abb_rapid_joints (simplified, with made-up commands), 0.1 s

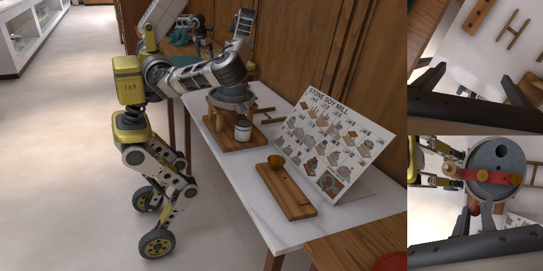R joints 127 54 -93 109 -49 98 -46, 340 -178 340, -7 24 -97, 95 31 0, 21. L joints 135 69 -115 123 -82 92 70, 385 301 252, 24 9 -97, 34 -94 0, 110. Torso joints 317. Base. Camera -108 -1144 697, 27 80 -54, 95 -31 1
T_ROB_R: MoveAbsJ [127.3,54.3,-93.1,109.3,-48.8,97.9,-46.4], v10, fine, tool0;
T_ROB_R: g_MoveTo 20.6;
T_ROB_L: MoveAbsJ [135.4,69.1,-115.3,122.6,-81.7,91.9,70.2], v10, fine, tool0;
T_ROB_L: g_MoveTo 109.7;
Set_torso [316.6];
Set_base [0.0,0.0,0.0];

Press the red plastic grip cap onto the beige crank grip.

T_ROB_R: MoveAbsJ [129.0,48.4,-89.7,110.2,-43.0,97.6,-46.4], v400, fine, tool0;
T_ROB_R: g_MoveTo 0.3;
T_ROB_L: MoveAbsJ [135.4,69.2,-115.3,122.6,-81.8,91.8,70.1], v10, fine, tool0;
Set_base [-0.1,0.1,0.0];
